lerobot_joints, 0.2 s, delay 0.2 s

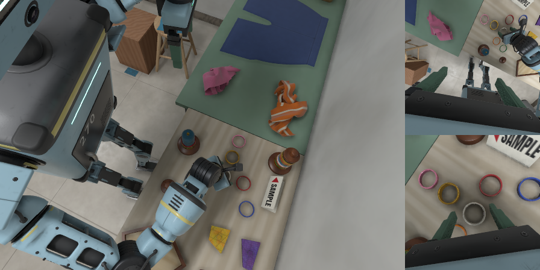R joints 69 23 -72 96 -139 72 35, 516 -37 842, 37 24 -90, 54 -84 -1, 75. L joints 126 36 -64 114 -58 115 -91, 330 156 1258, 0 0 -100, 0 -100 0, 110. Torso joints 475. Base. Camera 434 -230 1641, -4 39 -92, 98 18 4
{"right_j1.pos": 68.6, "right_j2.pos": 23.5, "right_j3.pos": -72.0, "right_j4.pos": 96.0, "right_j5.pos": -139.2, "right_j6.pos": 71.7, "right_j7.pos": 35.3, "right_grip.pos": 68, "left_j1.pos": 126.5, "left_j2.pos": 36.4, "left_j3.pos": -64.3, "left_j4.pos": 114.4, "left_j5.pos": -57.7, "left_j6.pos": 115.0, "left_j7.pos": -90.9, "left_grip.pos": 100, "t1.pos": 475.2, "forward.pos": 0.0, "left.pos": 0.0, "turn_left.pos": 0.0}

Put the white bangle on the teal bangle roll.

{"right_j1.pos": 67.7, "right_j2.pos": 23.3, "right_j3.pos": -74.0, "right_j4.pos": 94.0, "right_j5.pos": -140.3, "right_j6.pos": 68.6, "right_j7.pos": 35.7, "right_grip.pos": 68, "left_j1.pos": 126.6, "left_j2.pos": 36.3, "left_j3.pos": -64.3, "left_j4.pos": 114.4, "left_j5.pos": -57.6, "left_j6.pos": 115.0, "left_j7.pos": -90.9, "left_grip.pos": 100, "t1.pos": 474.9, "forward.pos": 0.0, "left.pos": 0.1, "turn_left.pos": 0.0}
